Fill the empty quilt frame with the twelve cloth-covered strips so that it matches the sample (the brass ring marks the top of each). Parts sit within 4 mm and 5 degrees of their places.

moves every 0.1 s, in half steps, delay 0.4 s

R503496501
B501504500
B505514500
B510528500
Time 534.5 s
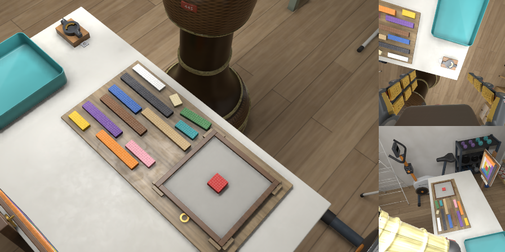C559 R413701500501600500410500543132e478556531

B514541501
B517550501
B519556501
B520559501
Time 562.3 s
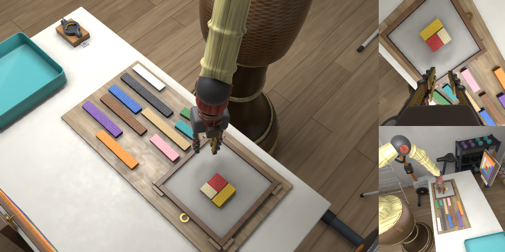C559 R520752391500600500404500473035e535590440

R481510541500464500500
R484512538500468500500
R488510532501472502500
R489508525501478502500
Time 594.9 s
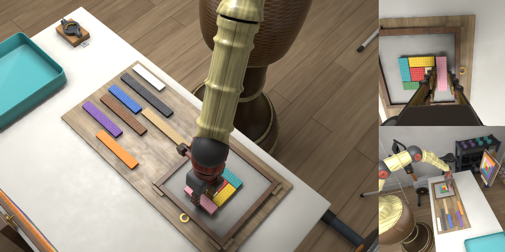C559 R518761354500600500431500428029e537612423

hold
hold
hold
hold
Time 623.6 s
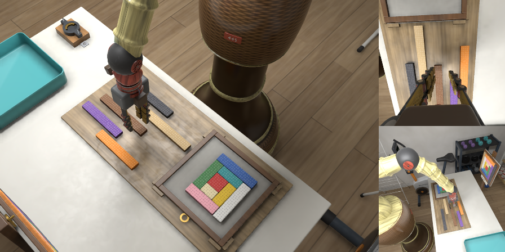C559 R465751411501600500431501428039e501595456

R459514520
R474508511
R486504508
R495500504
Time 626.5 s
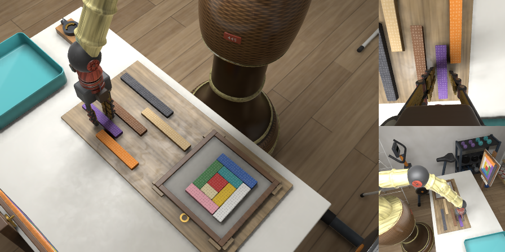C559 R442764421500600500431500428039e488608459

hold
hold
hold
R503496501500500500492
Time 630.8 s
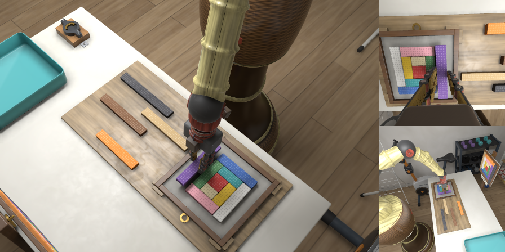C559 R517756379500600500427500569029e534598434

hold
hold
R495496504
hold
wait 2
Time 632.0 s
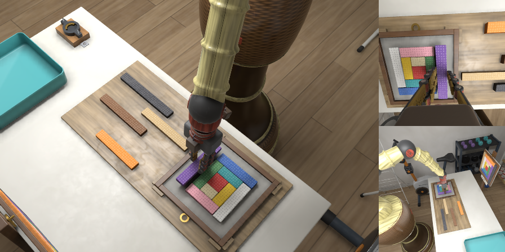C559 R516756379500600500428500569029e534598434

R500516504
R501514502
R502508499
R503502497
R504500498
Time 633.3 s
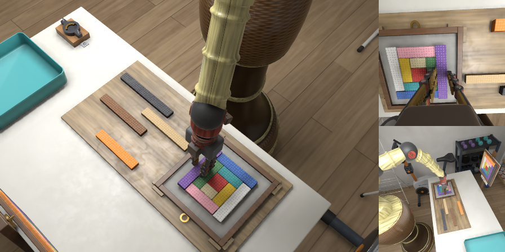C559 R518761378500600501428499569029e535602432

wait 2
R499488503
R497478503
R491468504498492501500
R482464508500484500500
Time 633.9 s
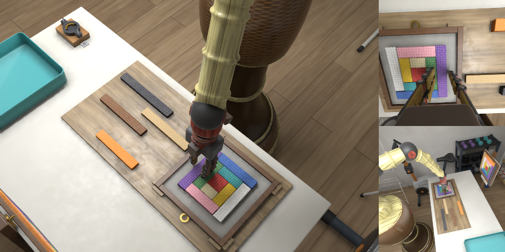C559 R518761379500600501428500569039e535602432

R465466511500474500500
R454474514500466500500
R446482515500462500500
R444486516500460500500
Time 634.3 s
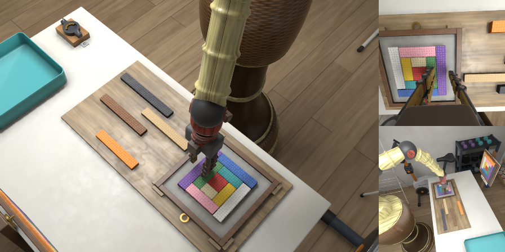C559 R516757379500600500425500566039e534598434

R443488519500460500500
R445490518500460500500
R442490517501460502500
R442494517501460502500
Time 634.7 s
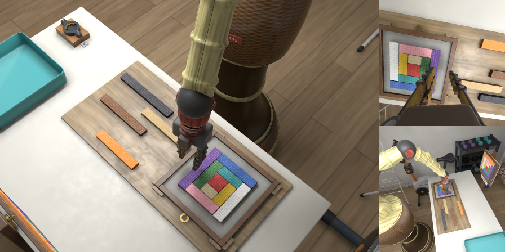C559 R507753381500600500411500546039e528596437

R442494517501460502500
R442496517500460500500
R442496517500460500500
R443498519500462500500
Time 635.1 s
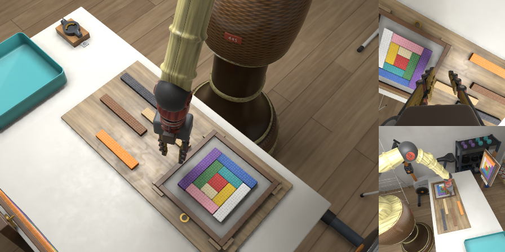C559 R495751384500600500402500518039e521596440

R442500517499462503500
R444502516499460503500
R444504516501460502500
R444506516501460502500
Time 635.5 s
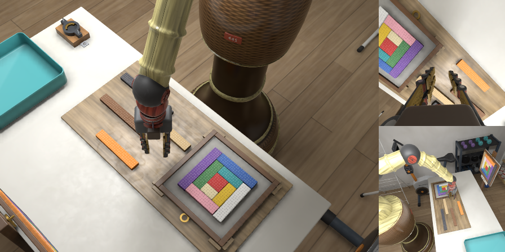C559 R484751387501600500400501492039e516597442

R446508515500460500500
R448510516500462500500
R454512516499466503500
R462510512499470503500
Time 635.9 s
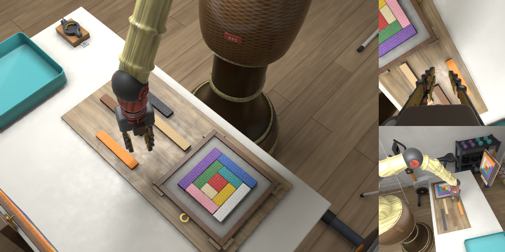C559 R471752391500600500408500461039e508601445

R472508510501476502500
R477506508500482500500
R485506505500488500500
R493502503
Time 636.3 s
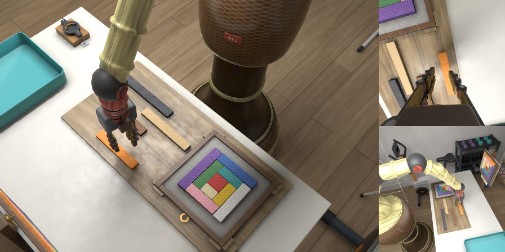C559 R460755393500600500422500438039e502605446

R499498503499496503500
hold
R503496501500500500500
hold
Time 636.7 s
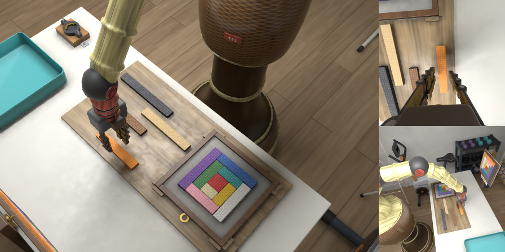C559 R455757395501600500430501429039e499607447

hold
hold
hold
R503496503
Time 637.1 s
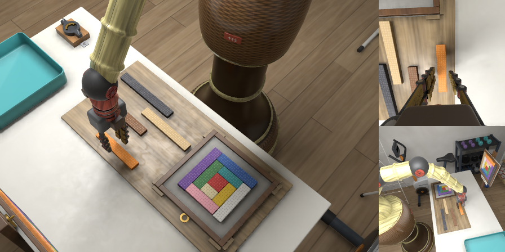C559 R455757395500600500431500428039e499607447

R505496502
hold
hold
hold
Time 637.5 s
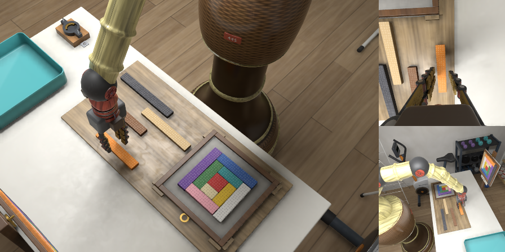C559 R455758395500600500430500428039e499607447

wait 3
R503502501
R504510500
R503522501
R503528501
R501522502
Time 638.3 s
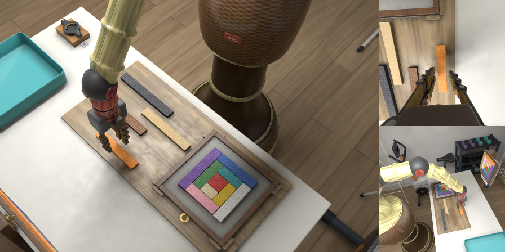C559 R455758395500600500430500428039e499607446

R501510502
R503502501
R503500503
hold
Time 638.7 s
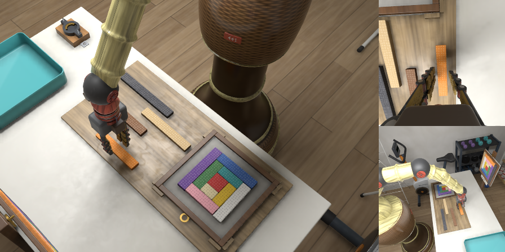C559 R456763395501600501430501428039e498612445

R501496502500500500484
hold
R503496501
hold
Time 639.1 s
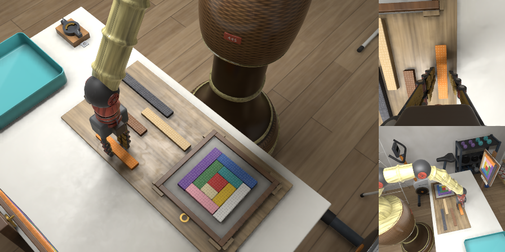C559 R456764395500600500430500428039e498612445

hold
hold
hold
hold
hold
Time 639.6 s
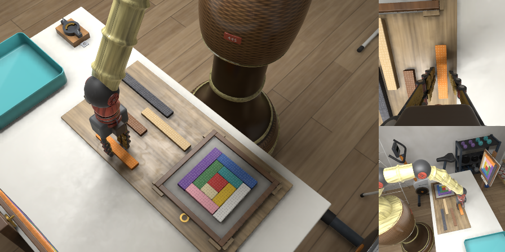C559 R456764394500600500430500428038e498612445

R501496502498500501492
Re494504487
hold
hold
hold
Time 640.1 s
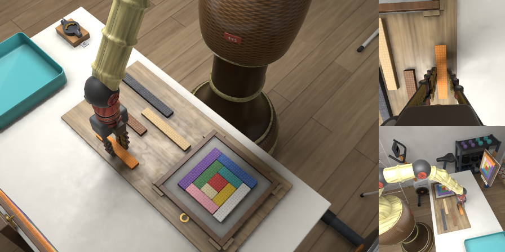C559 R456764394500600500430500428029e498612445

hold
R503488501500500500500
R503476501
R507458497
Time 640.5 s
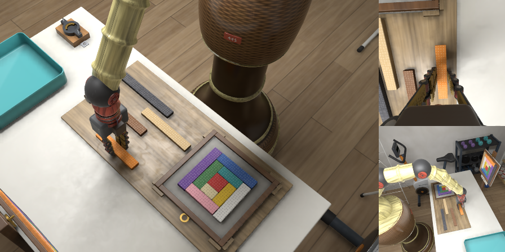C559 R456764395500600500430500428029e498612445

R517446490
R541444469
R567454449
R583470435
R588480431
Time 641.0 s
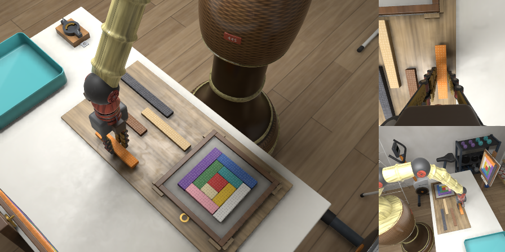C559 R456759394500600500430500428029e500606446

R589488430
R589490430
R588496433
R588498433
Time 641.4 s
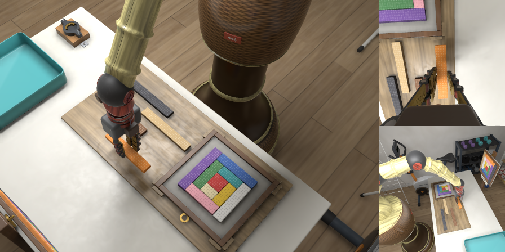C559 R470751383500600500430500428029e511602440

R586504433499498498500
R583506435
R574514445
R562514453
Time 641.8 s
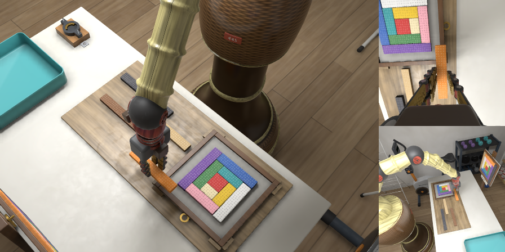C559 R489750368499600501430500428029e522604432

R547514464
R534514474
R522510486
R514506492
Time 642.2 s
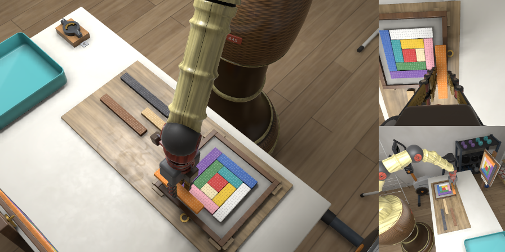C559 R504752356500600501431500428029e529608427

hold
R503498501
hold
hold
